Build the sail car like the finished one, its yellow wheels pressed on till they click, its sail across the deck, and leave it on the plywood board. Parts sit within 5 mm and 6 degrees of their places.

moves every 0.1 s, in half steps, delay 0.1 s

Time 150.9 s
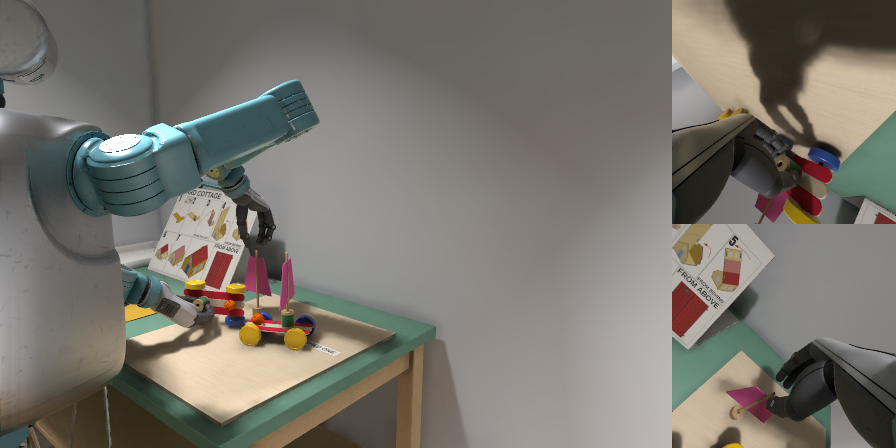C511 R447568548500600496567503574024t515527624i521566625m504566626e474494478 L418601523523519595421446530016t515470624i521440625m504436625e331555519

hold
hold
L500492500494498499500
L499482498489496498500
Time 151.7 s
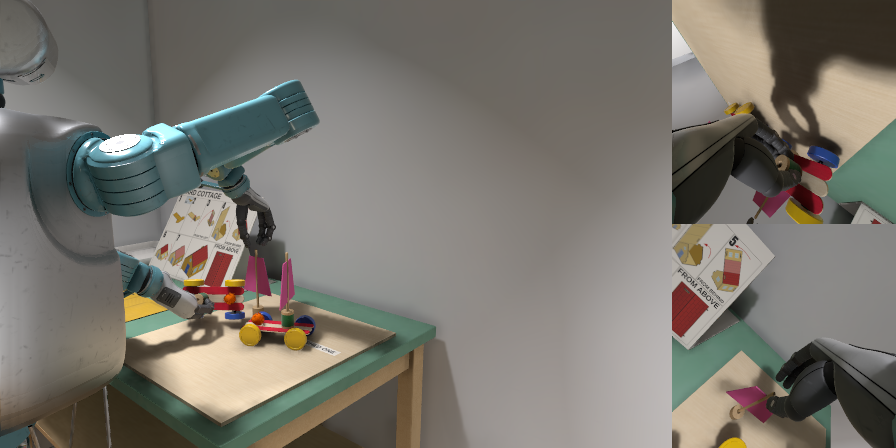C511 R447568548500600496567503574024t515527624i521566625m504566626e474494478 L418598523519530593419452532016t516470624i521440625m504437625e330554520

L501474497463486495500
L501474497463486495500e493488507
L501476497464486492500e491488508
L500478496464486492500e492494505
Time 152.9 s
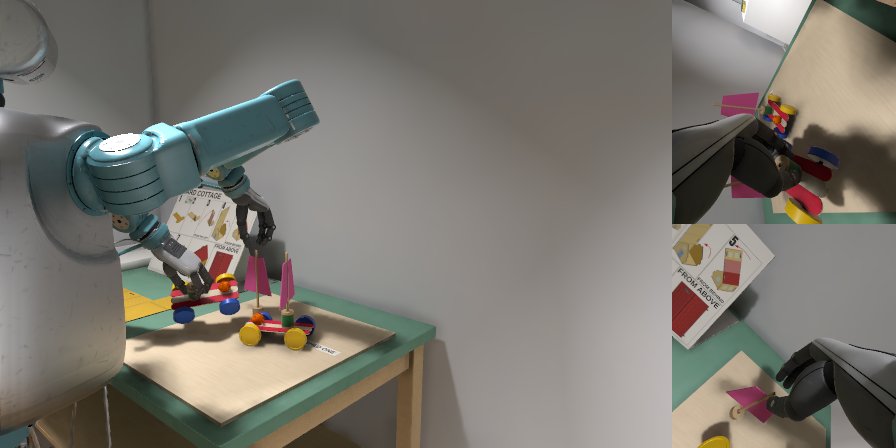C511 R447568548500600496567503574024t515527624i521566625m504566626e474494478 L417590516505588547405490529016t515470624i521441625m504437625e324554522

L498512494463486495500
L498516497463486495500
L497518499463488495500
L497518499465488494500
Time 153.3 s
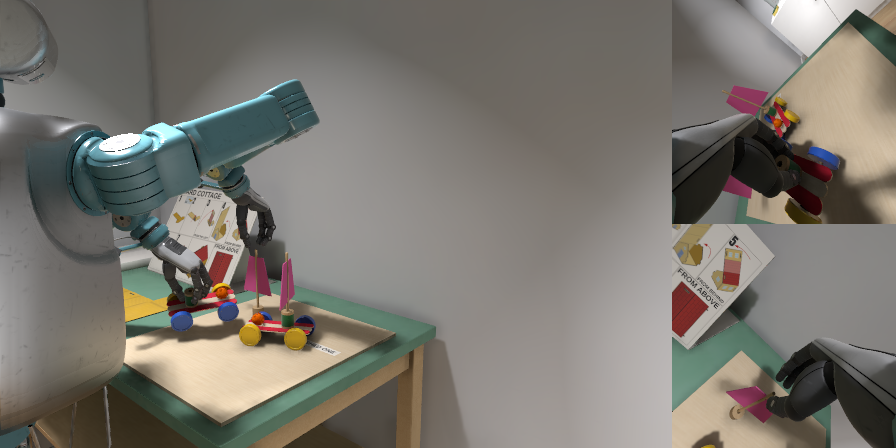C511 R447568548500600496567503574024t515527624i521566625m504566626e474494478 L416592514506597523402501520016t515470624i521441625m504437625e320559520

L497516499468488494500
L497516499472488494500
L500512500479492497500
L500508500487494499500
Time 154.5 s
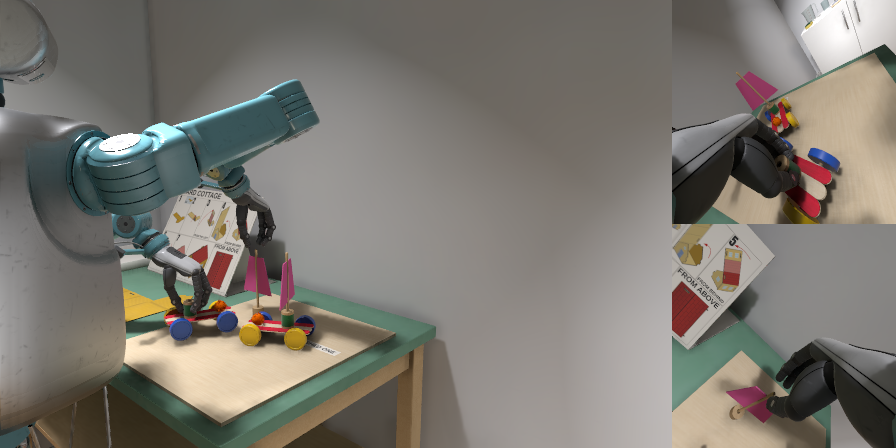C511 R447568548500600496567503574024t515527624i521566625m504566626e474494478 L416597513510599495401510507016t514470624i521441625m503436625e316564517

hold
L500508500t502477492i499509497m501514493
L500516500
L500518500
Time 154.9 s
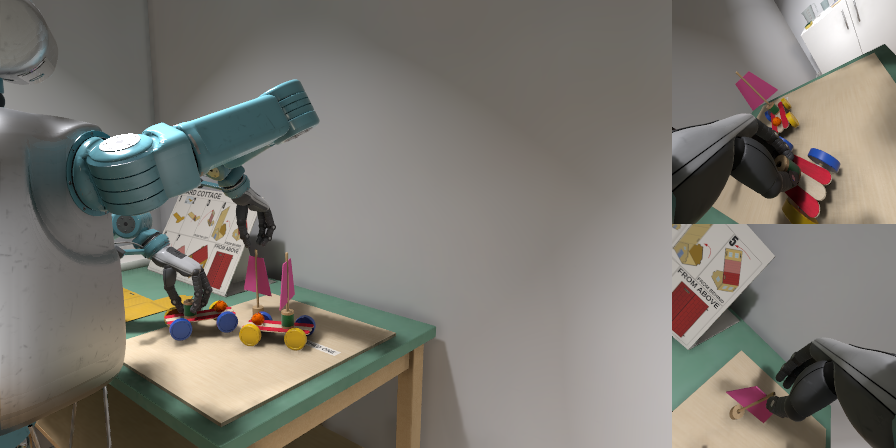C511 R447568548500600496567503574024t515527624i521566625m504566626e474494478 L416598513510599495401510507016t513470623i521441625m503436625e316564517

L500514500t501482494i500508497m501511495
L500508500t500494499i500503500m501504499
L500504500498500501500t500501500i500499500m500499500
Lt500501500i500498500m500499500
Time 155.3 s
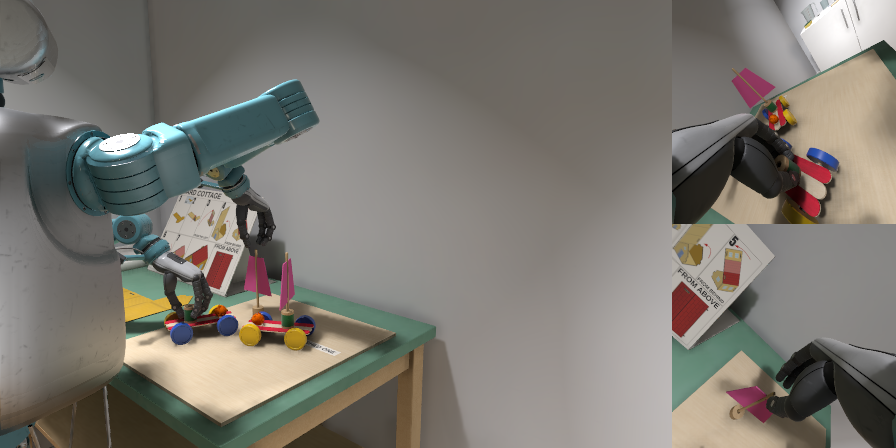C511 R447568548500600496567503574024t515527624i521566625m504566626e474494478 L416600512510599495401510507017t514470624i521441625m503436625e316565516

Lt500501500i500498500m500498500
Lt500502500i500497500m500498500
Lt500505500i500493500m500495500
Lt501509500i500489500m500492500
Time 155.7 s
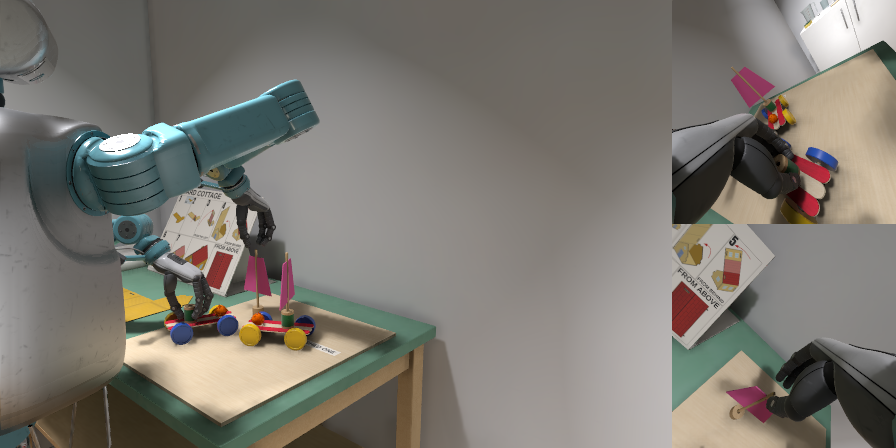C511 R447568548500600496567503574024t515527624i521566625m504566626e474494478 L416601512509599494401510507022t514473624i521438625m503433626e316565516

Lt501506500m500494499
hold
R500504500 L498494501i500498500m501500500
R500518500502502499500 L497478502
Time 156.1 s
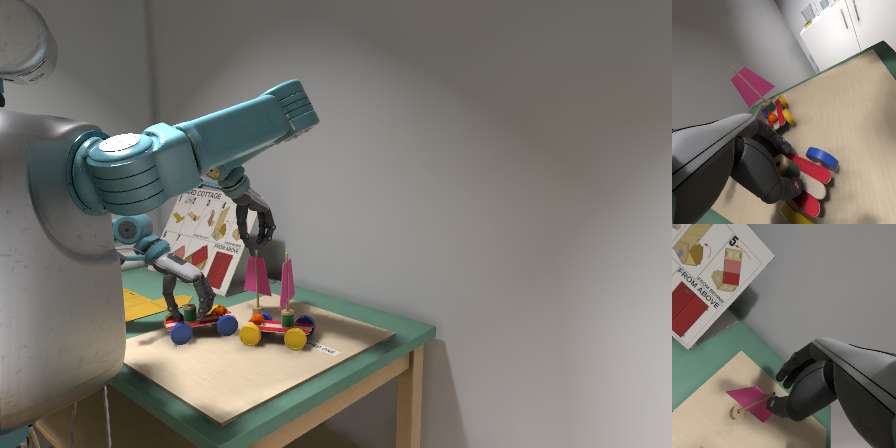C511 R447568548500600496567503574024t515527624i521566625m504566626e474494478 L416601512509599494401510507038t514480624i521427625m503426625e316565516

R500532500 L491460501
R499546498 L478446500
R501550497 L456444495
R501546497 L427452490
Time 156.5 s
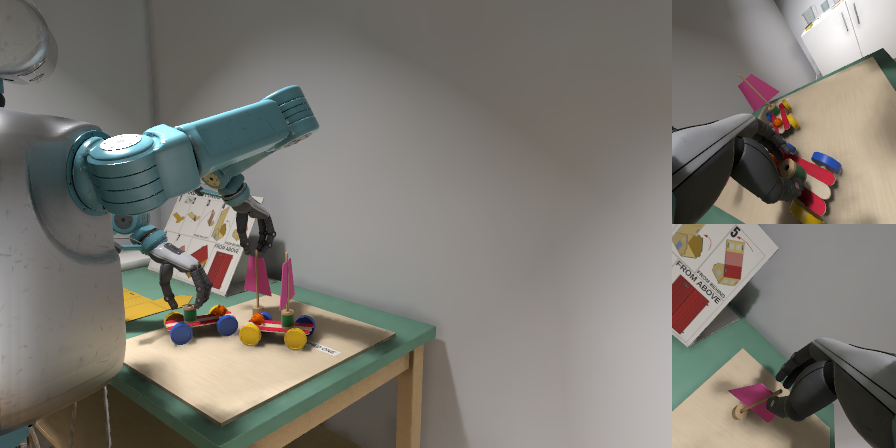C511 R447574548501600496568502574024t515527624i521566625m504566626e474497479 L413593512510599494401510507038t514480624i521427625m504426625e315563518

R500534500t500504500i500497501m500495500 L404460483
R498522501t500505500 L392464479500500500500e401484504
R500512500t500505500i500495500m500494500 L393470478
Rt500505500i500493500m500494500 L403478482
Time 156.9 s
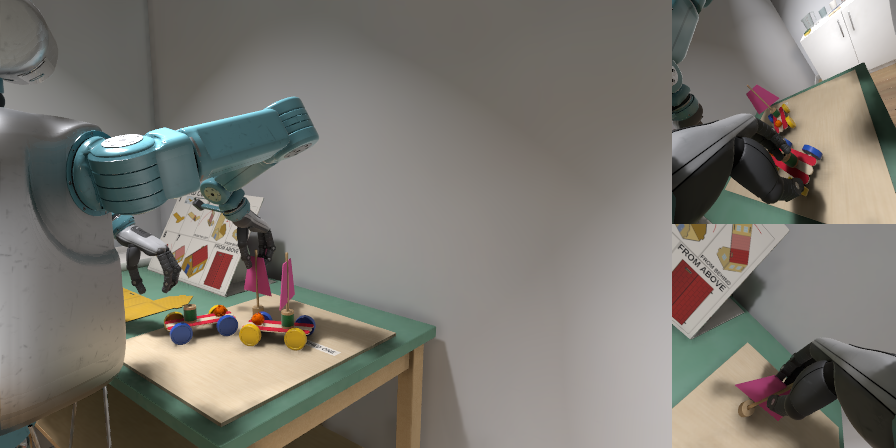C511 R447582548501600496568502574018t515530625i521564626m504563626e474502481 L395584509510599495401510507038t514480624i521427625m504427625e298560519

Rt500505500i500493500m500494500 L418488483
Rt500505500i500493500m500494500 L440494488
R500500500t500505500i500493500m500494500 L462498493
Rt500505500i500494500m500495500 L483500496
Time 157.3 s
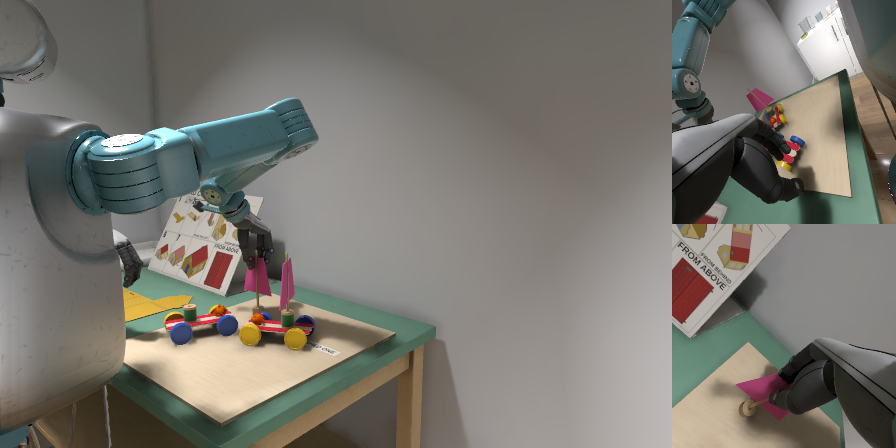C511 R447582548501600496568502574005t515536625i521557626m504556626e474502481 L378581506510599495401511507038t514480624i521427625m504427625e282558517

Rt500502500m500499500
Rt500505498i500496498m501498498
Rt501509496i500494497m501497497
Rt501512495i500494497m500496497
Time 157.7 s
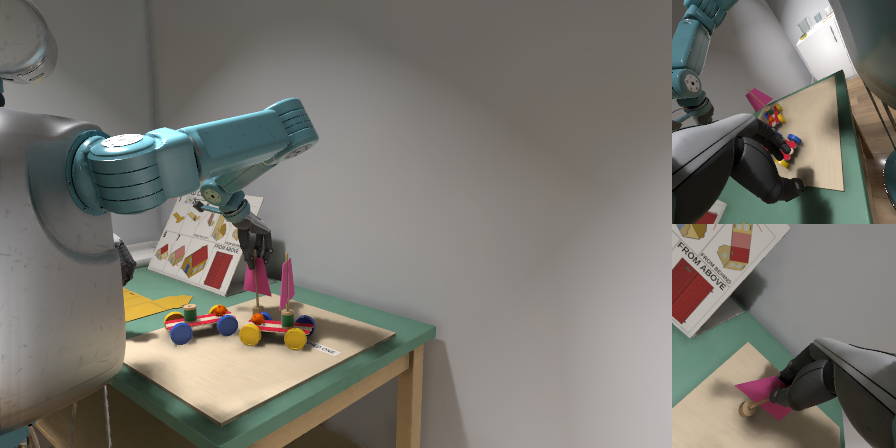C511 R447582548501600496568502574000t515538625i521552626m504553626e474502481 L376581505510599495401510507038t514480624i521427625m504427625e279557516

Rt501511496m500496498
hold
hold
R500484500
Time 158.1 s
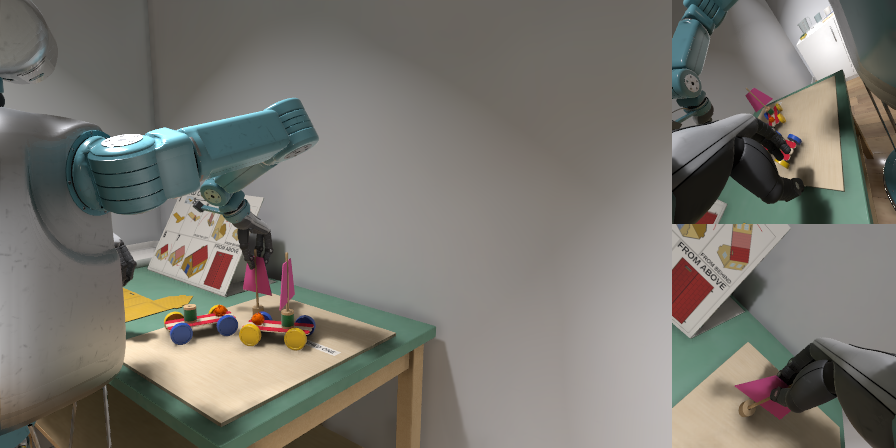C511 R447582548501600496568502574000t516539624i521552625m504553625e474502481 L376581505510599494401510507038t514480624i521427625m504427625e279557516

R499468498
R498456497500502500500e499470491
R493450493500504500500
R482436483502508499500
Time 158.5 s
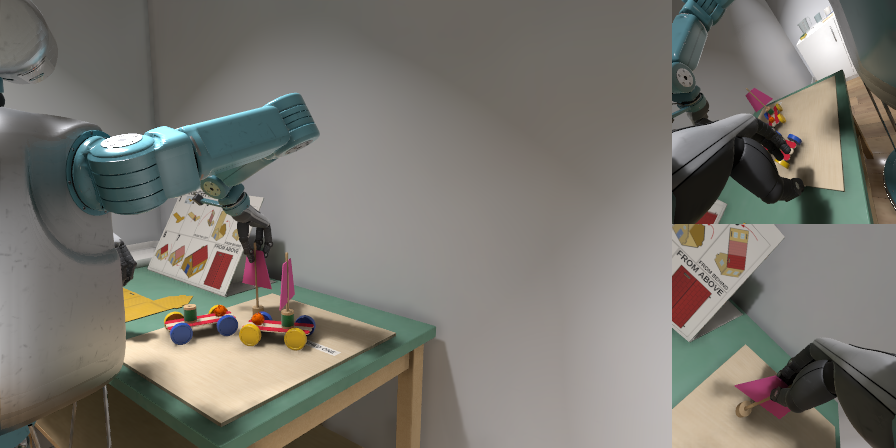C511 R447577547501600496568502573000t516539624i521552625m504553625e474499479 L376581505510599494401510507038t514480624i521427625m504427625e279557516

R471428473502514499500
R458426460502518499500
R449434450500520500500e475450497
R437458438501522502500
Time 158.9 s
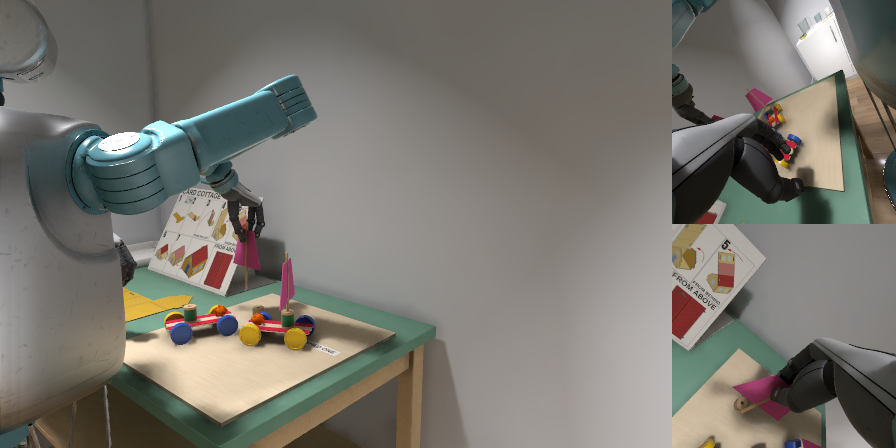C511 R442563542501600498574501567000t516539624i521552625m504553625e473491477 L376581505510599494401510507038t514480624i521427625m504427625e279557516

R430486431501522502500
R428508428500520500500
R429520429500520500500
R434522438500518500500
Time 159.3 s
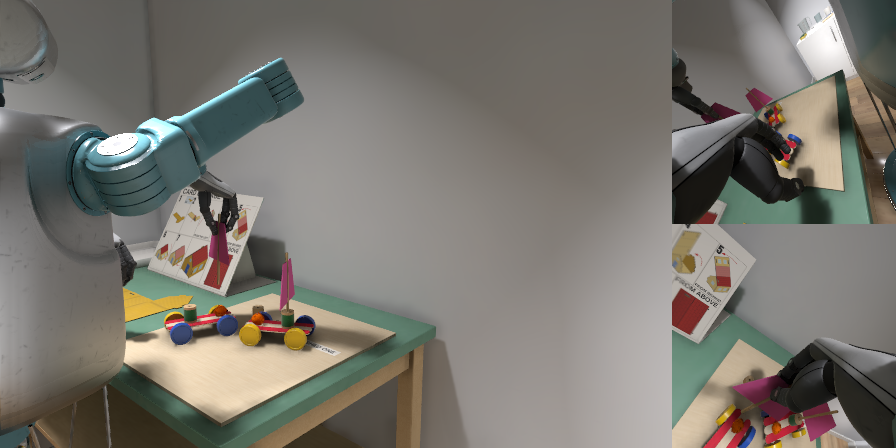C511 R428558528500600499583500555000t516539624i521552625m504553625e466485480 L376581505510599494401510507038t514480624i521427625m504427625e279557516

R445518447500514500500e455496529
R461512461500510500500e465494520
R474508474500508500500
R487506487
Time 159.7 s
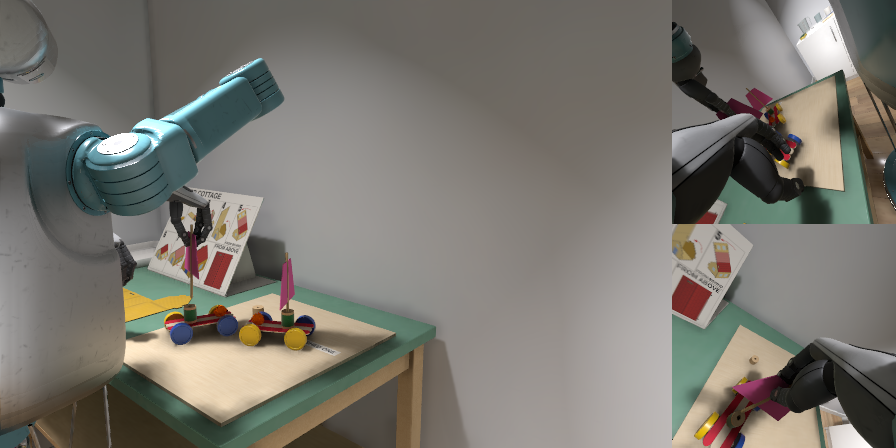C511 R417561517501600500589499546000t516539624i521552625m504553625e457484486 L376581505510599494401510507038t514480624i521427625m504427625e279557516

hold
hold
hold
hold
hold
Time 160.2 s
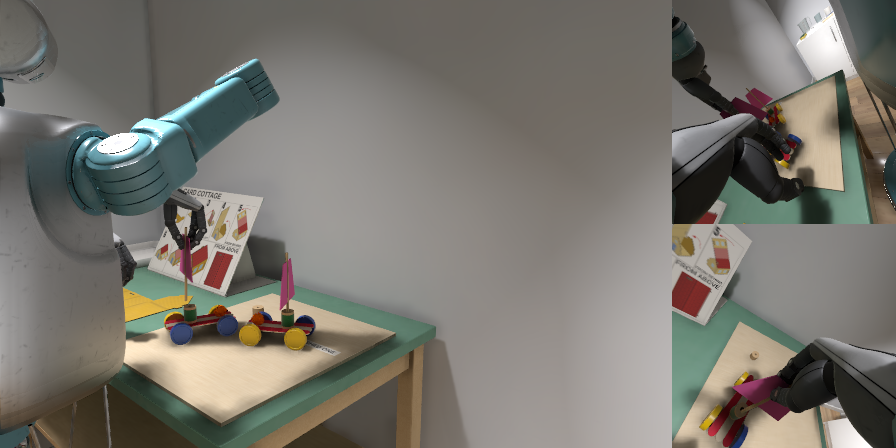C511 R415562515500600500590500544000t516539624i521552625m504553625e455484487 L376581505510599494401510507038t514480624i521427625m504427625e279557516

hold
R501502502501502497500
R499504503501506494500
R499508503501506494500
R501510502501506494500
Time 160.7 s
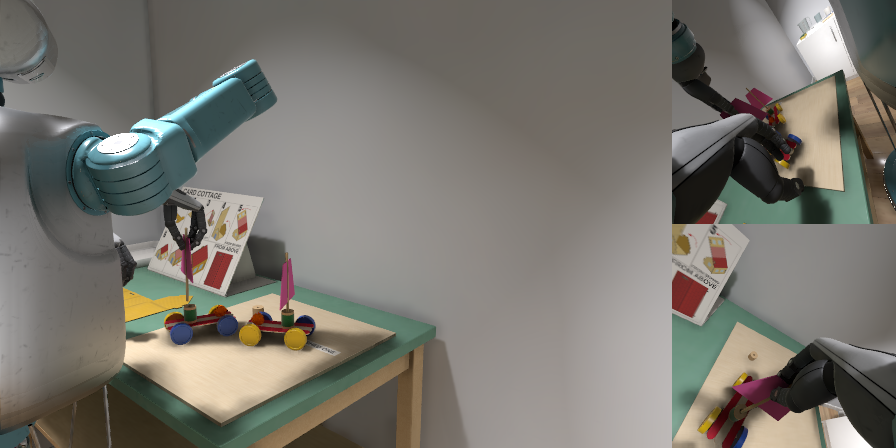C511 R415563515503600500591497542000t516539624i521552625m504553625e454485487 L376581505510599494401510507038t514480624i521427625m504427625e279557516

R501514502
R500518500
R500522500
R500520500
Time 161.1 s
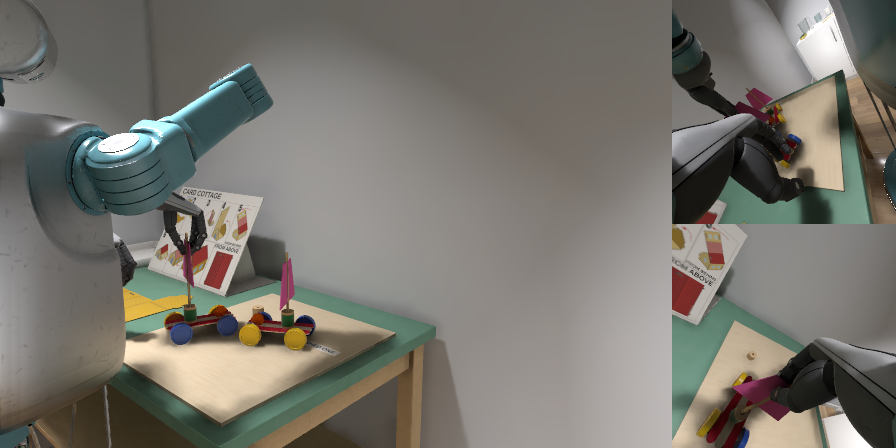C511 R415566516505600501591495540000t516539624i521552625m504553625e452486489 L376581505510599494401510507038t514480624i521427625m504427625e279557516

R500512500
hold
hold
hold
hold
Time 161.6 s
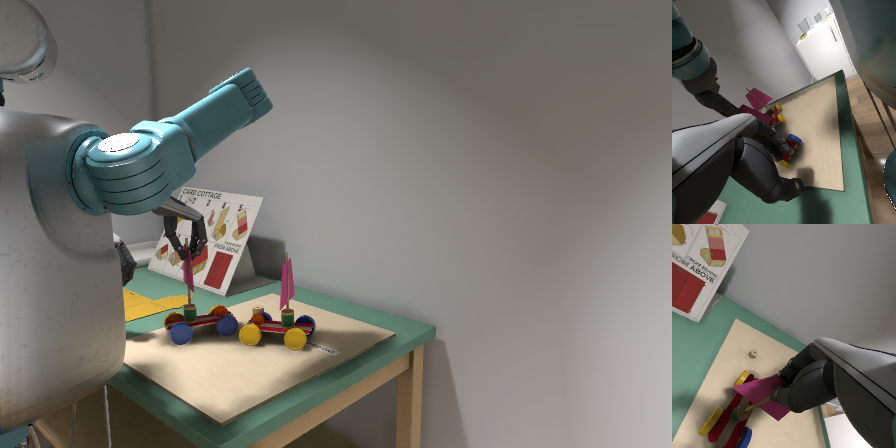C511 R415568516505600501591495540000t516539624i521552625m504553625e452488490 L376581505510599494401510507038t514480624i521427625m504427625e279557516

R499510498500502500500
R499518498502502499500
R500524500
R500522500
R500518500
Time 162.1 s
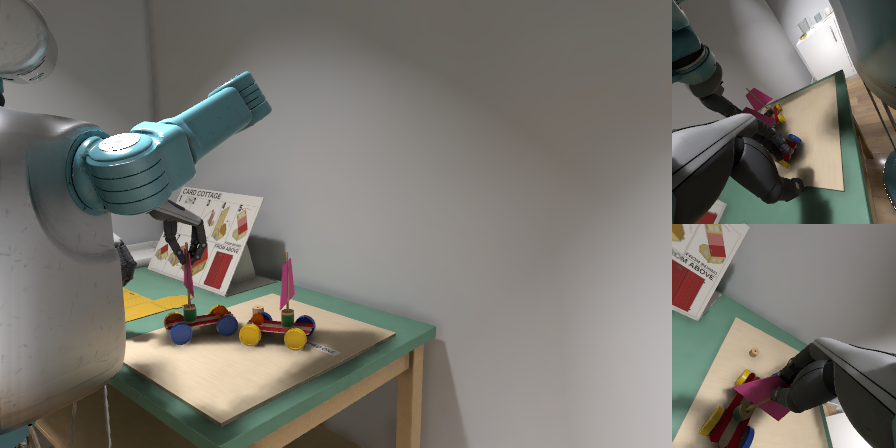C511 R415571515505600501592495539000t516539624i521552625m504553625e451490491 L376581505510599494401510507038t514480624i521427625m504427625e279557516

R500514500t501508498i499496499
R500510500t500503499i500499499m500499499
Rt500499500i500500499m500501500
Rt500499500i500501500m500502500
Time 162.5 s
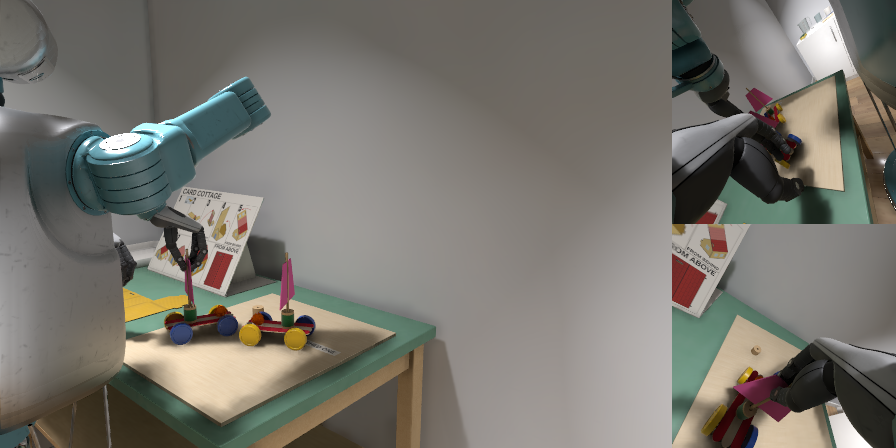C511 R415574516505600501592495539000t516539624i521552625m504553625e450492493 L376581505510599494401510507038t514480624i521427625m504427625e279557516

Rt500498500i500502500m500502500
Rt500498500i500502500m500503500
Rt500494500i500507500m500506500
Rt500490500i500512500m500511500
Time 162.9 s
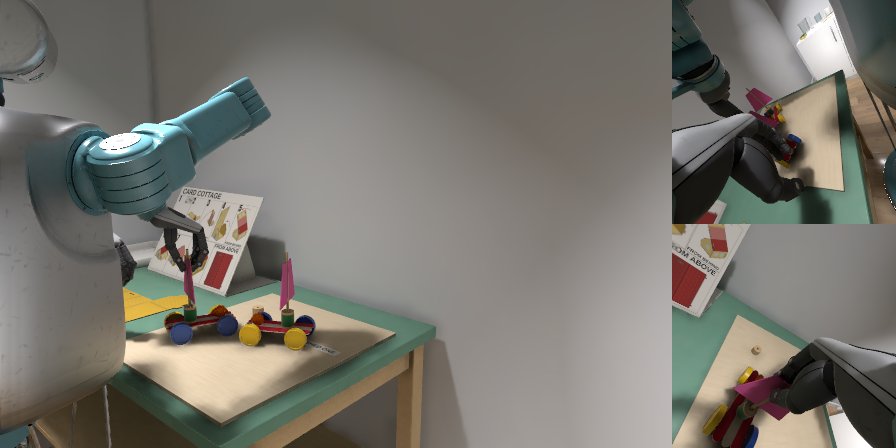C511 R415574515505600501592495539003t516537624i521554625m504556625e450492493 L376581505510599494401510507038t514480624i521427625m504427625e279557516

Rt500492500m500509500
hold
hold
hold
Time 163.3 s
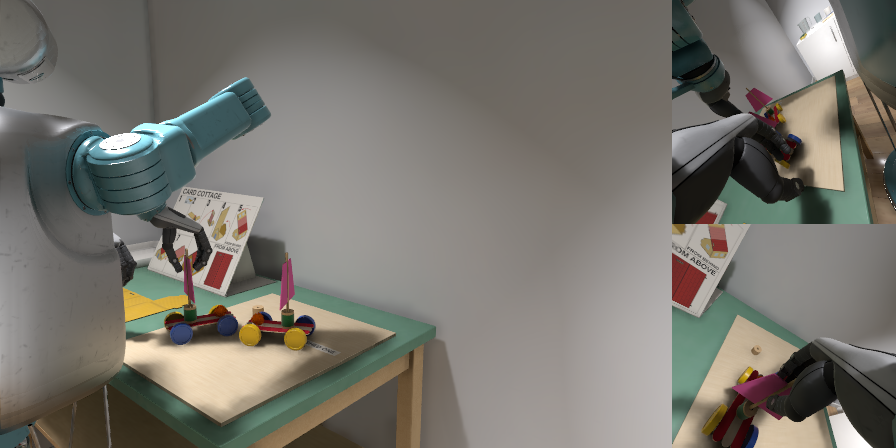C511 R415574515505600501592495539023t515528624i521566625m504566625e450492493 L376581505510599494401510507038t514480624i521427625m504427625e279557516

R500484500
R497464499
R497446499e503462482
R498436497t500497500i500503500m500503500
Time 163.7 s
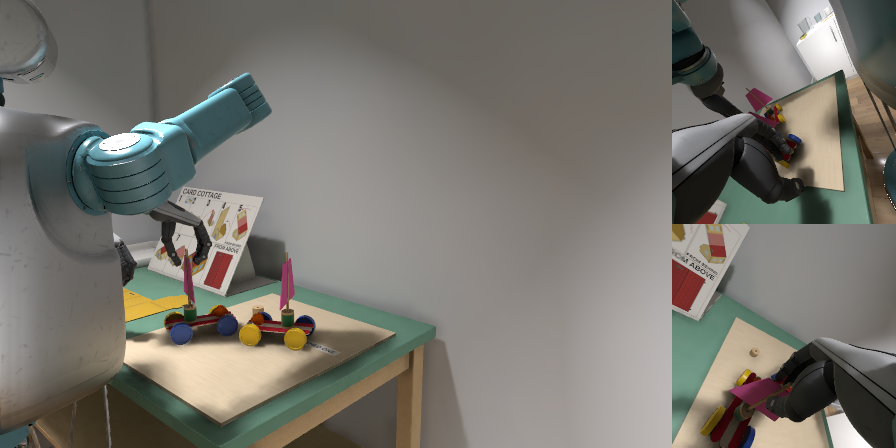C511 R415570515505600501592495539024t516527624i521566625m504566625e451490492 L376581505510599494401510507038t514480624i521427625m504427625e279557516

R494430487t500491500i500509500m500509500e502450473
R490428473t500486500i500514500m500513500e493432464
R485422455t500485500i500515500m500514500e486424456
R483418444e482418445
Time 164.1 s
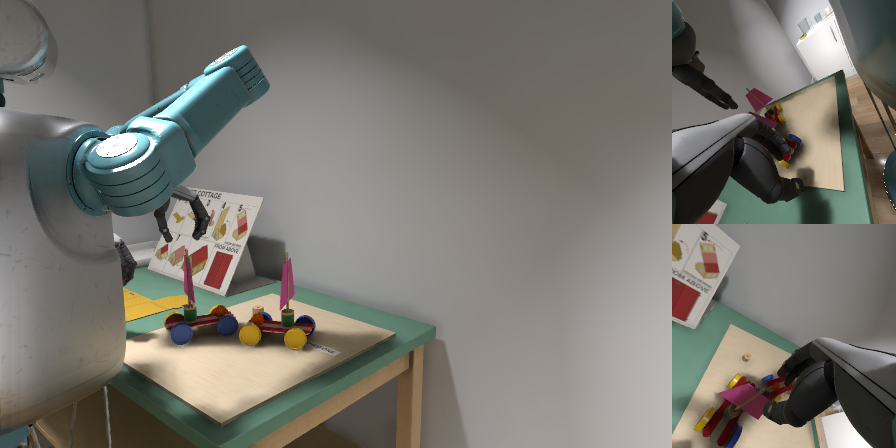C511 R414555512505600502592495539046t515517624i521577625m504577625e451479486 L376581505510599494401510507038t514480624i521427625m504427625e279557516

R485424443e486430445
R485436450e493450455
R489452464
R493468478
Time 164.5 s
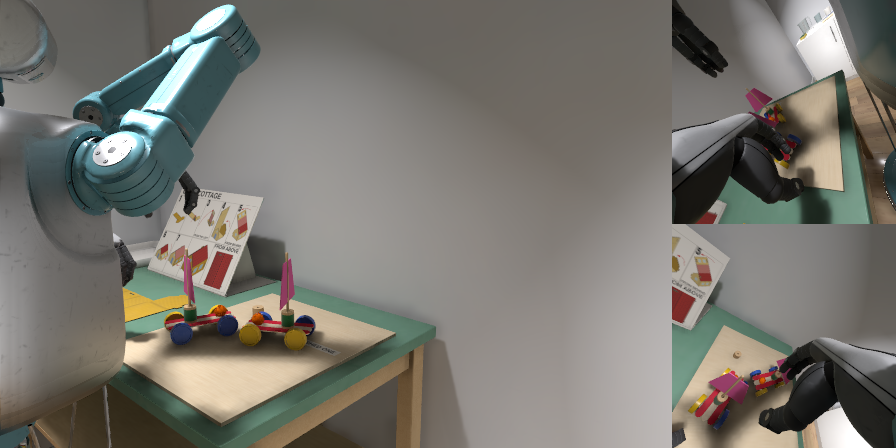C511 R411540501505600502592495540060t515509624i521584625m504584625e449465475 L376581505510599494401510507038t514480624i521427625m504427625e279557516

R498484489
R500496496
hold
hold
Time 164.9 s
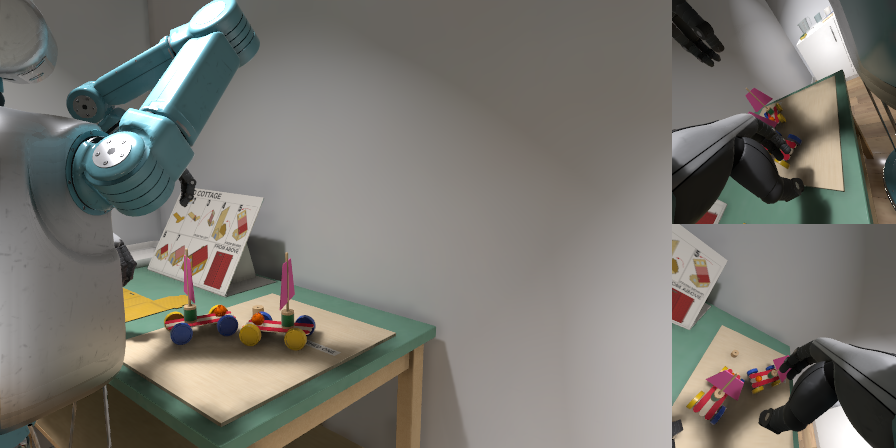C511 R410537498505600502592495539060t515509624i522584625m504584625e449462472 L376581505510599494401510507038t514480624i521427625m504427625e279557516

hold
hold
hold
hold
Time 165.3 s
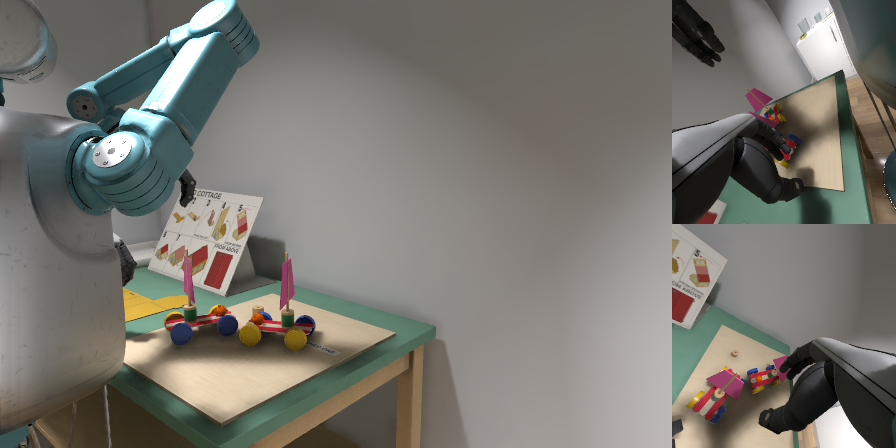C511 R410537498505600501592495539060t515509624i522584625m504584625e449462472 L376581505510599494401510507038t514480624i521427625m504427625e279557516

hold
hold
hold
hold
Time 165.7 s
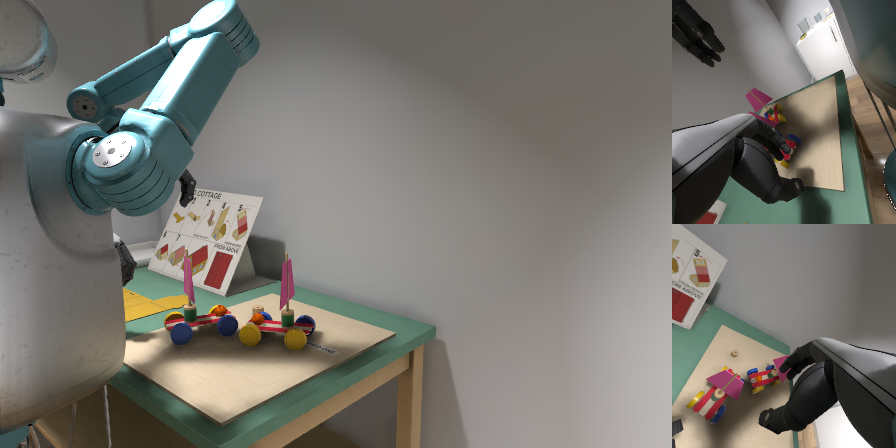C511 R410537498505600501592495539060t515509624i522584625m504584625e449462472 L376581505510599494401510507038t514480624i521427625m504427625e279557516

done
